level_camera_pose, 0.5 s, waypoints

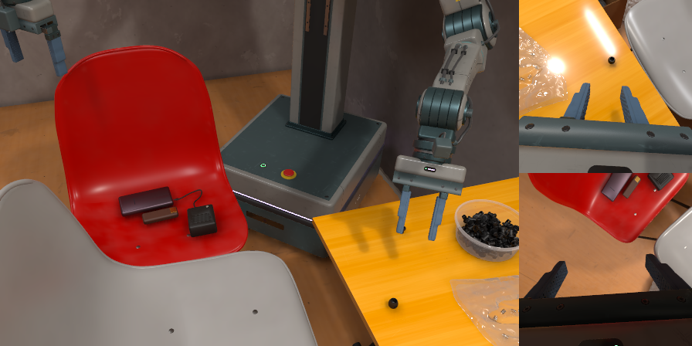R -423 420 873, 0 100 0, 87 0 -49, 110. L 269 606 608, -18 82 -54, -94 1 33, 42. Camera 716, 0 62 78, 100 0 0
R394605468500600500587500451110 L567652402482582446406501533042

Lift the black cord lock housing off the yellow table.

L558673384480572434404500529042
